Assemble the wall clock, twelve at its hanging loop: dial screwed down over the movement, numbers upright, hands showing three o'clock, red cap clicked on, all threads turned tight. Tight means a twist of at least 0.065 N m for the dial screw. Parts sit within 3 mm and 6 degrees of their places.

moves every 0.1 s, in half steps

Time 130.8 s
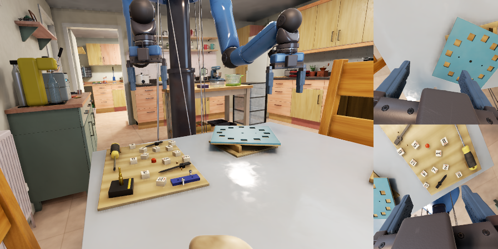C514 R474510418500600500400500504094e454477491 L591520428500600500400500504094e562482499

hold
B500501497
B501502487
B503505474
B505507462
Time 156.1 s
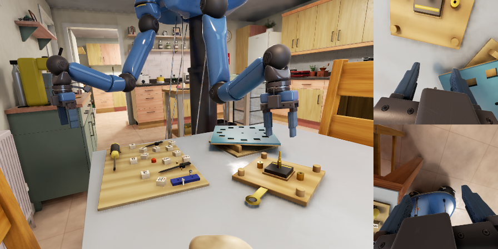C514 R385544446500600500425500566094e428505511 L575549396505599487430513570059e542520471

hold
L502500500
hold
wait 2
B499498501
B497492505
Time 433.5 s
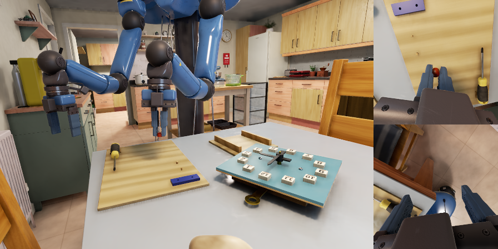C514 R400544415500600500410500543094e424505488 L485542392494599488400494505014e522516464

L591482465496500499500
L597496464497500496500
L597500464497498496500
L595500466499498496500
L595500466501500494500
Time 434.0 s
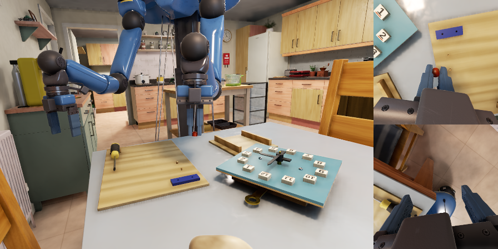C514 R400544414500600500410500543094e424505488 L511541382496599487400497505014e529516461

L595498466
L595500466501500496500
L597500465503500495500
L597498465505500497500
L595500468505498497500
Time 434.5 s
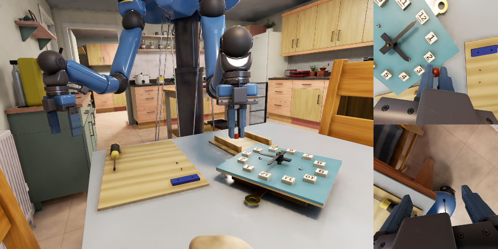C514 R400544414500600500410500543094e424505488 L538541373499600490400500505014e537513453

L593500468505500497500
L592502469505500497500
L586504470506500499500
L563512479508500500500
L540516488508500500500
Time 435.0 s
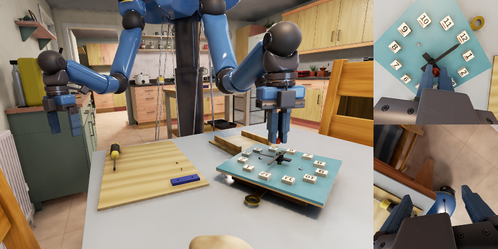C514 R400544414500600500410500543094e424505488 L558542366500600496400500505014e545507443

L517510494
L504502499502500500500
hold
hold
L501512504
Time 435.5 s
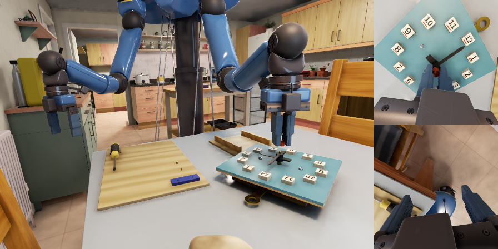C514 R400544414500600500410500543094e424505488 L560544365500600499400500505014e546506441

L502526508
L499528506
L498522502
hold
hold
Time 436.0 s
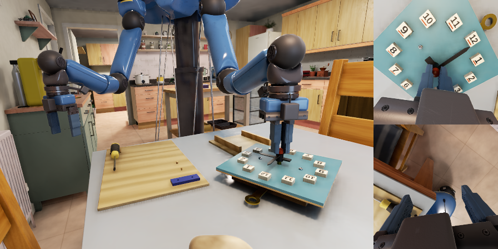C514 R400544415500600500410500543094e424505488 L560549366500600499400500505014e546507443

L500504500
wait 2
L500502500
L500500500500498500510
L500500500500498500509
L500500500500500500500
hold
L500496500
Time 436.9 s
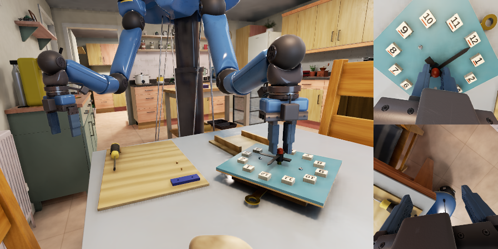C514 R400544414500600500410500543094e424505488 L560549366500600499400500504024e546507444

L500486500
L500476500
L500480500
hold
hold
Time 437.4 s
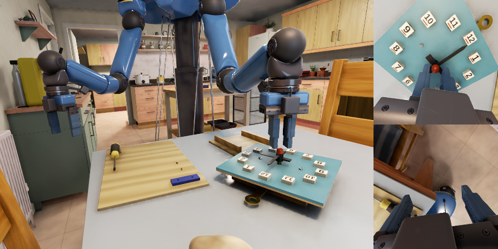C514 R400544414500600500410500543094e424505488 L560546366500600499400500504023e546507443

L500500500500500500477
hold
hold
hold
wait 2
L500500502
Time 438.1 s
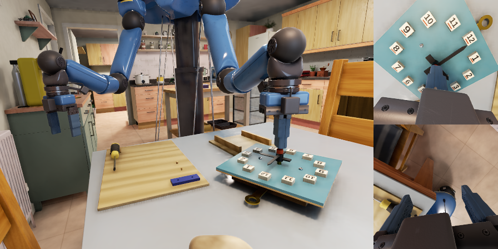C514 R400544414500600500410500543094e424505488 L560546366500600499400500504000e546507443

L500506502
L500510502
hold
L500504500
hold
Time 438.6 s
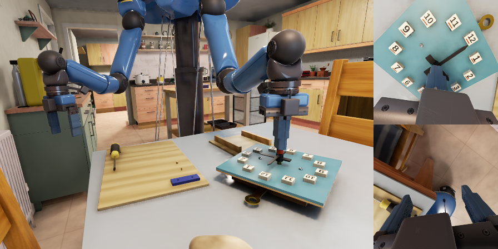C514 R400544415500600500410500543094e424505488 L560547366500600498400500504000e546507443

hold
L500512500
L500520500
L500526500
L500532500
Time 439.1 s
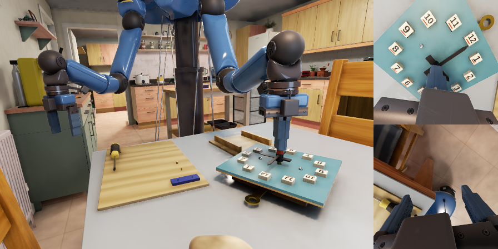C514 R400544415500600500410500543094e424505488 L561547366501600498400501504000e546507443

L500532500
hold
hold
L500508500498500500500
L498482498494500499540
L480456500492500500540
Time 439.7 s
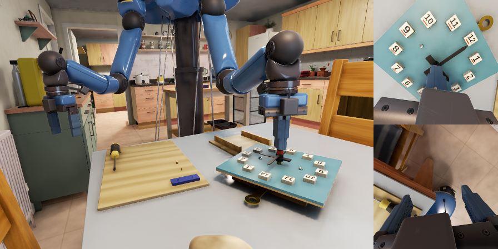C514 R400545414500600500410500543094e424506488 L560546366501600495400501504000e546508444

L455440509490500500540
L424454520490500500540
L401476523492500502540
L392492522494500501537
L392500520495500503500
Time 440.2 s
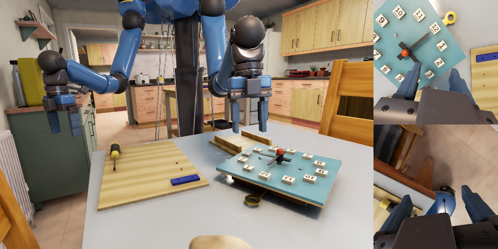C514 R400544415500600500410500543094e424505488 L539536370501599487400501504062e538512450

L394504520
L401506523501502504500
L424510520507502503500
L450516516511500502500
L477512507508500500500
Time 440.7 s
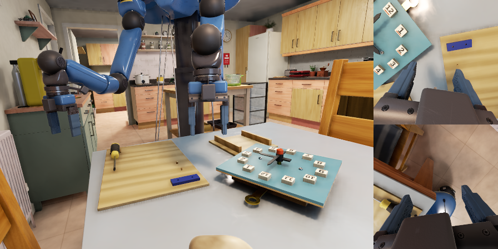C514 R400544415500600500410500543094e424505488 L516539375499599490400499504070e530513453

L494506501
L500500500
hold
hold
hold
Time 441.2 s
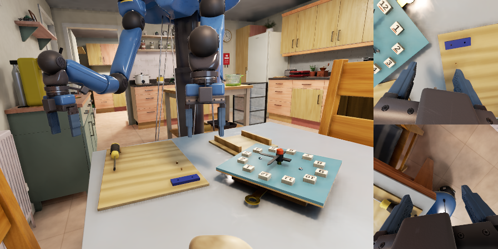C514 R400544414500600500410500543094e424505488 L515539376499600491400499505070e530512453

hold
hold
hold
hold
hold
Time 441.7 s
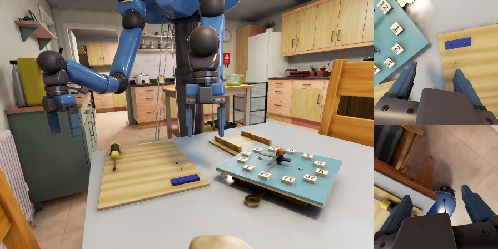C514 R400544414500600500410500543094e424505488 L515539376499600491400499505070e530512453

hold
hold
hold
hold
hold
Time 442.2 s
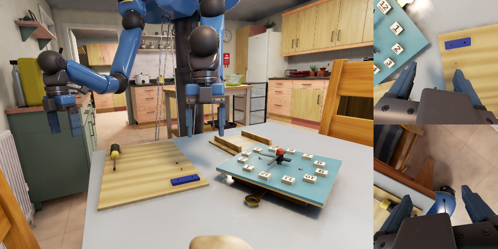C514 R400544414500600500410500543094e424505488 L515539376499600491400499505070e530512453

done
